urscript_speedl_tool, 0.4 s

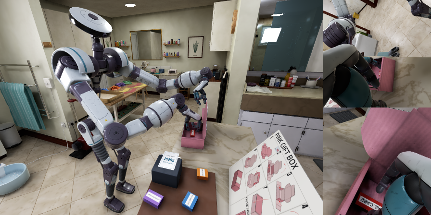R 210 541 892, 0 100 0, 97 0 -25, 23, tips 21 28 153, 22 89 155, 9 53 90. L 312 406 1080, 24 87 -42, 86 0 50, 17, tips 21 -32 153, 23 -84 155, 9 -54 93. Base. Camera 585, -1 38 93, 100 3 0

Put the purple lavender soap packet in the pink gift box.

speedl(in_tool([-0.091, -0.023, -0.174, 0.00, -0.01, -0.22]), a=5) # right
rq_move(185) # right
set_thumb([-0.001, -0.020, 0.000]) # right
set_index([-0.002, 0.015, 0.000]) # right
set_middle([0.000, 0.002, 0.003]) # right
speedl(in_tool([0.000, 0.000, 0.000, 0.00, 0.00, 0.00]), a=5) # left
rq_move(218) # left
set_thumb([0.000, 0.000, 0.000]) # left
set_index([0.000, 0.000, 0.000]) # left
set_middle([0.000, 0.000, 0.000]) # left
set_base([0.000, 0.000, 0.000])
